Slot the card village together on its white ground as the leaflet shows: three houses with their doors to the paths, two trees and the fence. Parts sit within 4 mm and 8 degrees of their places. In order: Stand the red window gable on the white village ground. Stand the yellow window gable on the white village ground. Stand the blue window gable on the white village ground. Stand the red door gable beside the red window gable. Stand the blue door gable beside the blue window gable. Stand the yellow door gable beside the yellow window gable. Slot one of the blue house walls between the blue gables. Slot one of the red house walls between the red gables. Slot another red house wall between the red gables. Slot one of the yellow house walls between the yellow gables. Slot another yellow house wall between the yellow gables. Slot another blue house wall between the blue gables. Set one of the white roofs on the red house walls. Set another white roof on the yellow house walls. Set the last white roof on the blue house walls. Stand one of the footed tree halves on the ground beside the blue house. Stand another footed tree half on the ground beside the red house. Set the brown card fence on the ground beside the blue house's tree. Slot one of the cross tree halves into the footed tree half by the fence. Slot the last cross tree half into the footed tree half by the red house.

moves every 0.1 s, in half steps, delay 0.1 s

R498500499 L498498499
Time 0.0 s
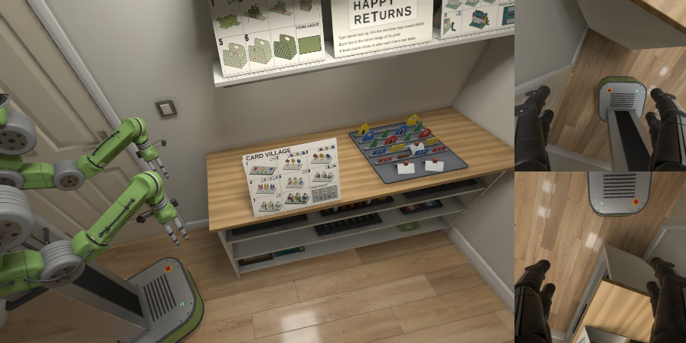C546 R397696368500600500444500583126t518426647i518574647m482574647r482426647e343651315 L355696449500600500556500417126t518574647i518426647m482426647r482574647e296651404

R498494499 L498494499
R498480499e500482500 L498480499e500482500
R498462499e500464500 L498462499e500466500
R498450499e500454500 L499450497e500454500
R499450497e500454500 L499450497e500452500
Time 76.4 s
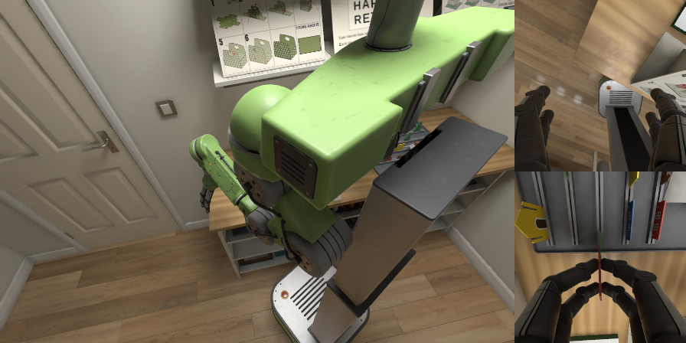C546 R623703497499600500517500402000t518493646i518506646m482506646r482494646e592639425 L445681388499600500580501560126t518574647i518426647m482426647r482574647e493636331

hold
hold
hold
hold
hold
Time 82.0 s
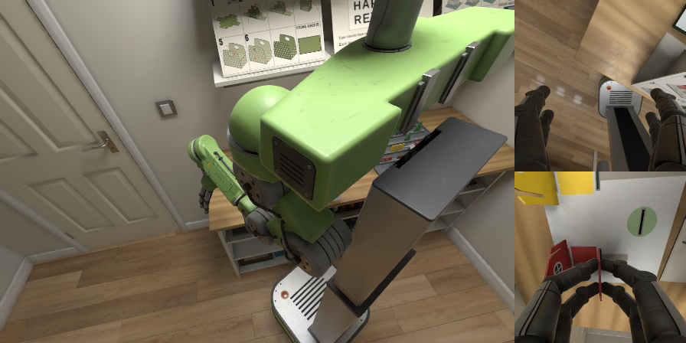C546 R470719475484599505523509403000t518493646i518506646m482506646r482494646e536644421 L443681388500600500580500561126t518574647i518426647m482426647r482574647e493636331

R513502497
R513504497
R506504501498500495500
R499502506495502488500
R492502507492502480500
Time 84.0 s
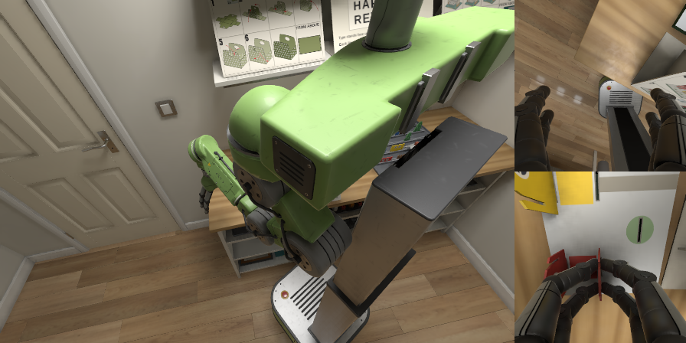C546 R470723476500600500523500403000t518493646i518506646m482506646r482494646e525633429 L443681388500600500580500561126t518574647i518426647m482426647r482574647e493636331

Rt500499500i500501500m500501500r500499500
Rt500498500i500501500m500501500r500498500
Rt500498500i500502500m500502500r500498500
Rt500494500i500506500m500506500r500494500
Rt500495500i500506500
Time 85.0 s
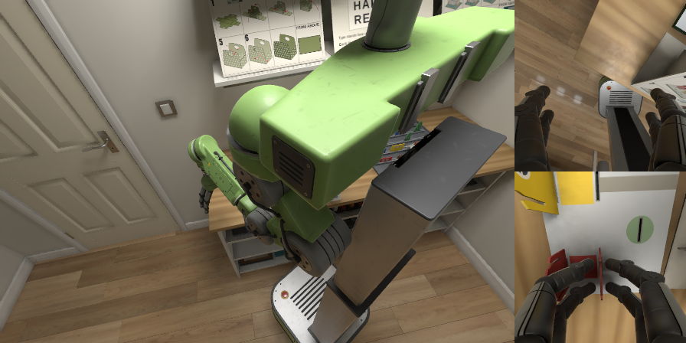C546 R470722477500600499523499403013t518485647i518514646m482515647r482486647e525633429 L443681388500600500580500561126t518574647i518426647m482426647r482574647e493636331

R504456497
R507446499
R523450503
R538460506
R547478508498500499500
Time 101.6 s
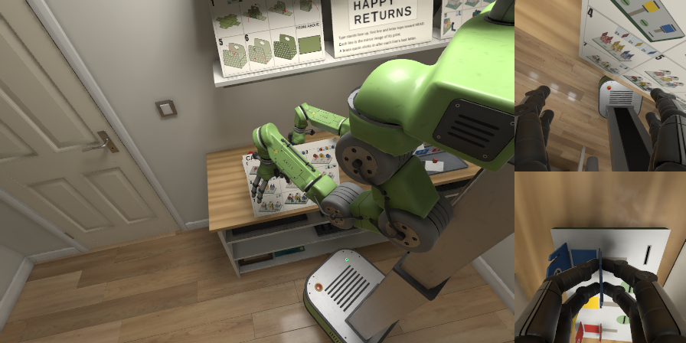C546 R527719489484599505525509404000t518494646i518507646m482506646r482494646e590645432 L494681397500600500579500561126t518574647i518426647m482426647r482574647e543636340

R502508505496500487500
R494504508494500481500
R491504504493502478500
R495498502497502485500
hold
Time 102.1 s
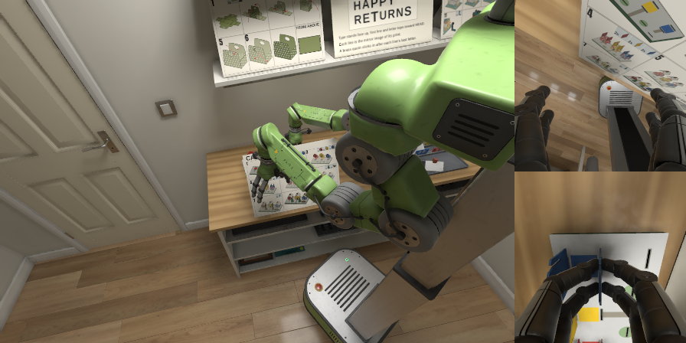C546 R526721491498600500525500403000t518494646i518507646m482507647r482494646e582636439 L493681397500600500579500561126t518574647i518426647m482426647r482574647e543636340

hold
hold
hold
Rt500512494i500481490m500481490r500519490
hold
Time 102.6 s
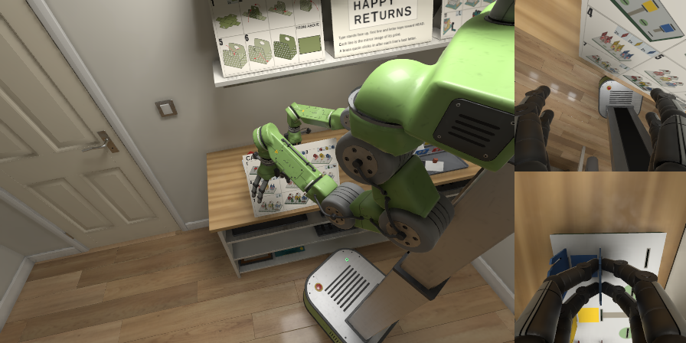C546 R526721490499600500525500403000t518494646i518507646m482507647r482494646e580635439 L494681397500600500579500561126t518574647i518426647m482426647r482574647e543635340

hold
R501502498
R499504497501500498500
R502506496
R501506498
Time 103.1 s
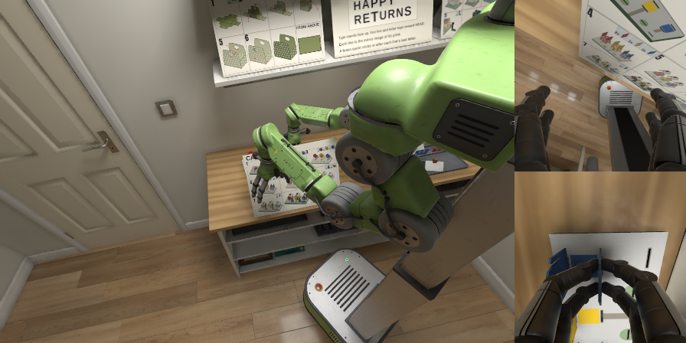C546 R526722490500600500525500403000t518494646i518507646m482507647r482494646e579634440 L494681397500600500579500561126t518574647i518426647m482426647r482574647e543635340

hold
R504502497
hold
hold
R504500497t500506498i500490496m500490496r500510496
Rt500499500i500499500m500499500r500501500
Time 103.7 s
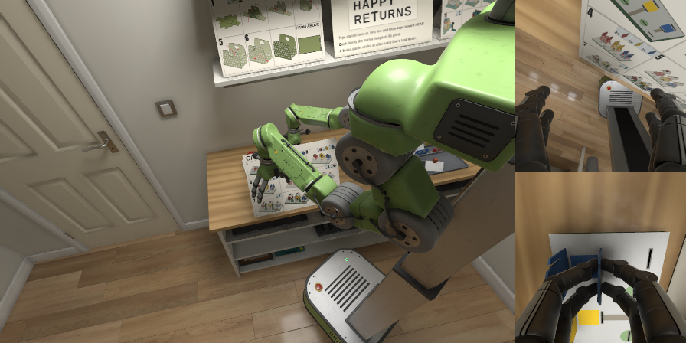C546 R526722490500600500525500403000t518494646i518507646m482507647r482494646e579633440 L494681397500600500579500561126t518574647i518426647m482426647r482574647e543635340

Ri500501500m500501500r500499500
Rt500499500i500502500m500502500r500499500
Rt500499499i500502499m500502499r500499499
Rt500498499i500502499m500502499r500498499
Rt500494500i500506500m500506500r500494500
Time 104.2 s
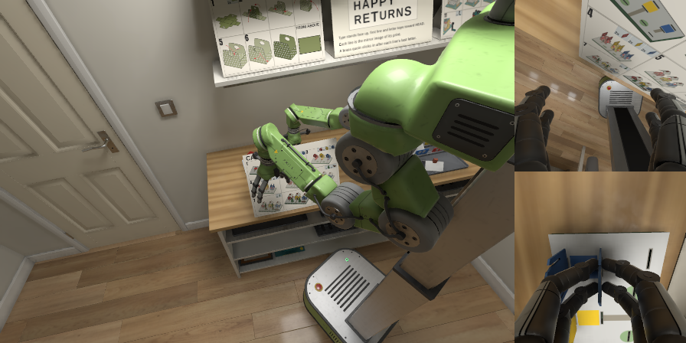C546 R526723490500600500525500403002t518491646i518509646m482509646r482491646e579634440 L494681397500600500579500561126t518574647i518426647m482426647r482574647e543636340

hold
Ri500504501
Rr500498500
Rt500499500
hold
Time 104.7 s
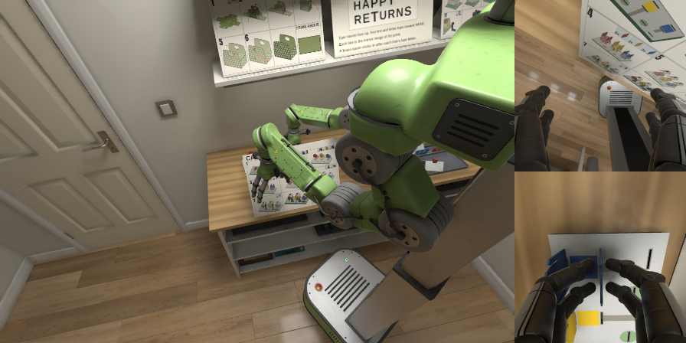C546 R526723490500600500525500403013t518486646i518515646m482515647r482486647e579634440 L494681397500600500579500561126t518574647i518426647m482426647r482574647e543635340

hold
R501482498
R501464498
R501446498
R507438499
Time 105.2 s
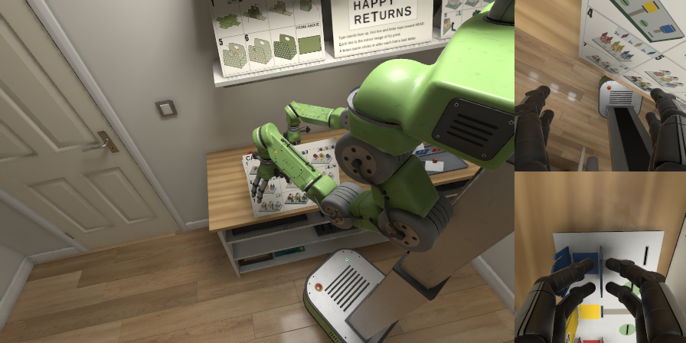C546 R526718490500600500525500403014t518485646i518515646m482515647r482485647e580634439 L494681397500600500579500561126t518574647i518426647m482426647r482574647e543635340

R532440507
R562454519
R585474528
R596490531498502499500
R603498532
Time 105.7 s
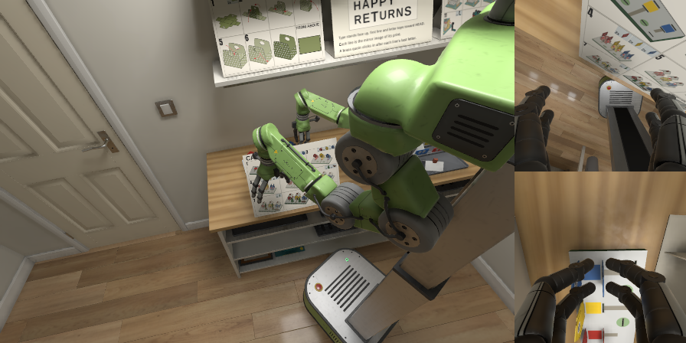C546 R540706495500600501524501403014t518485646i518515646m482515647r482485647e589638436 L494681396500600500579500561126t518574647i518426647m482426647r482574647e543635340

R603498532500502500500
R600498533500502500500
R600498533499502497500
R601498531499504497500e539494507 Le499502502
R601498531
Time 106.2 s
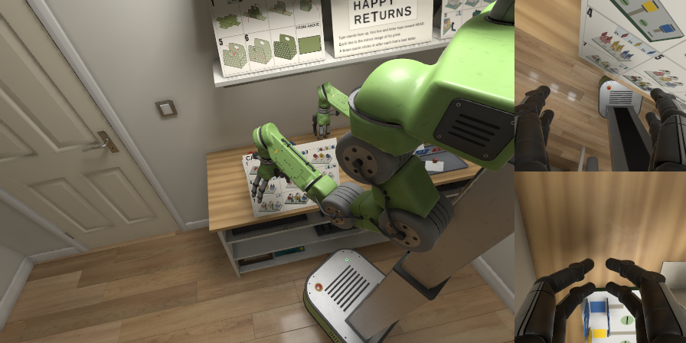C546 R567706504500600500522500403014t518485646i518515646m482515647r482485647e603642436 L494681397500600500579500561126t518574647i518426647m482426647r482574647e543635340

R599500531
R599498531501502498500
R598496532
R600496533500502500500
R598498532500504500500
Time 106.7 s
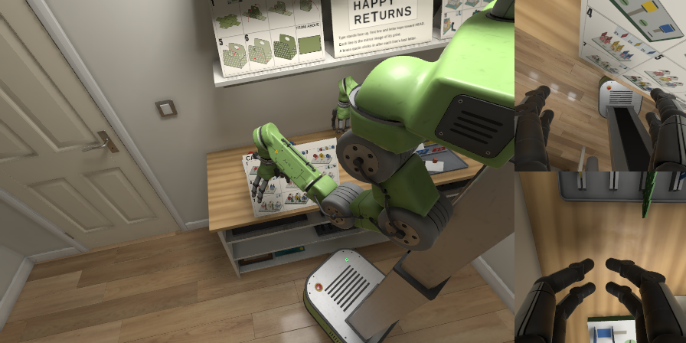C546 R594706513499600500520500402014t518485646i518515646m482515647r482485647e613641438 L494681397500600500579500561126t518574647i518426647m482426647r482574647e543636340

R599498531
R597498530501502498500
R594496531
R587496527501502498500
R578496524
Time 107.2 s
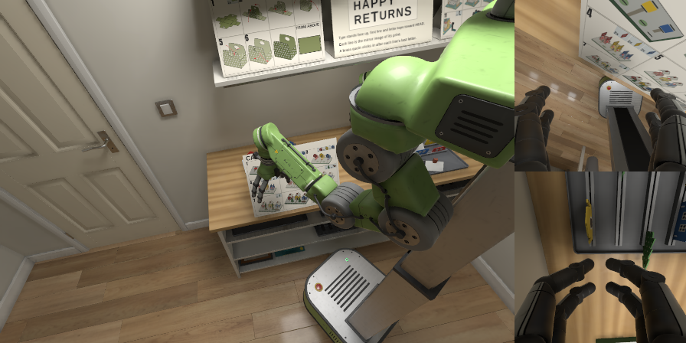C546 R620705522499600500518500402014t518485646i518515646m482515647r482485647e623638444 L494681397500600500579500561126t518574647i518426647m482426647r482574647e543636340

R564496519
R553496516
R537496510
R526496507
R513498500
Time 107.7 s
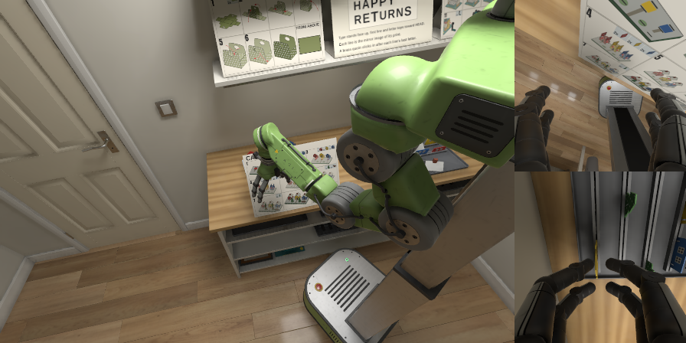C546 R635705527500600499517500402014t518485646i518515646m482515647r482485647e629635450 L494681397500600500579500561126t518574647i518426647m482426647r482574647e543636340

R504498497
hold
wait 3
R496498498
hold
hold
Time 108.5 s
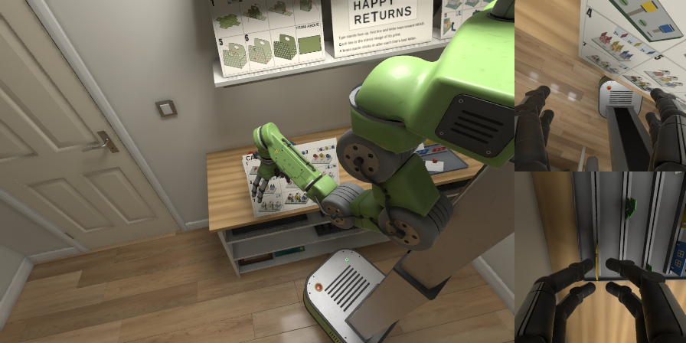C546 R636705528500600500517500402014t518485646i518515646m482515647r482485647e630635451 L494681397500600500579500561126t518574647i518426647m482426647r482574647e543636340

hold
R493508501
R488522505502502501500
R491538504
R496550500
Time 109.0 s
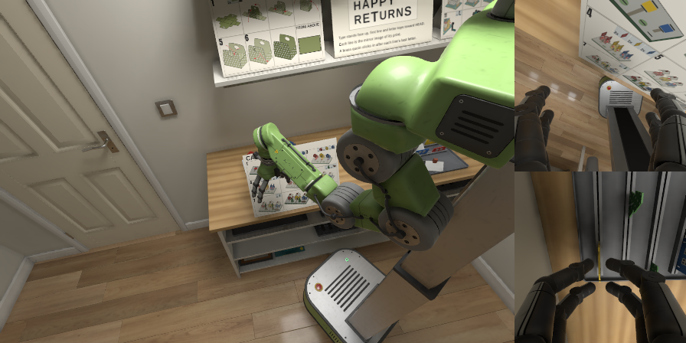C546 R634709529500600500517500401014t518485646i518515646m482515647r482485647e629635452 L494681397500600500579500561126t518574647i518426647m482426647r482574647e543636340

R498550499
R499542497t500502500i500497500m500497500r500503500
R500530496t500505500i500495500m500495500r500505500
R500518496i500495500m500494500r500505500
R501508498t500505500i500495500m500494500r500505500
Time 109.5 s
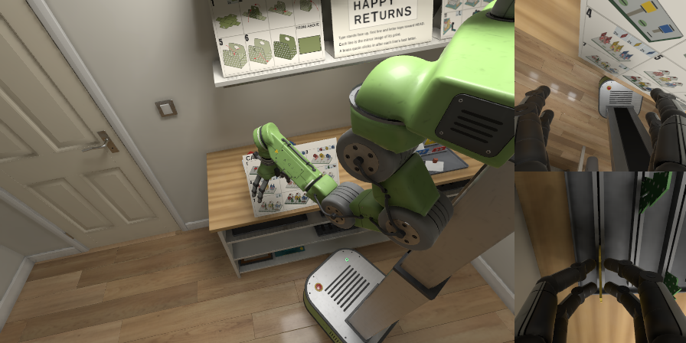C546 R634721529500600500517500401008t518488646i518512647m482512647r482488647e629636454 L494681397500600500579500561126t518574647i518426647m482426647r482574647e543636340

Rt500504500i500495500m500494500r500505500
Rt500504500i500495500m500495500r500505500
Rt500501500i500499499m500498499r500502499
Rt500505497i500492496m500491495r500509496
Rt500510495i500485492m500483491r500516492
Rt500513493i500481490m500479489r500520489
Rm500480490
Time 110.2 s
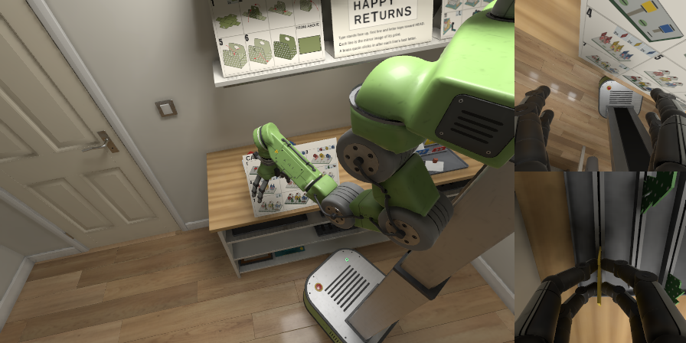C546 R634721529500600500517500401000t518493646i518507646m482506646r482493646e629636455 L494681397500600500579500561126t518574647i518426647m482426647r482574647e543636340

R499494497r500519490
R499482497
R496470495
R483462489
R468462484
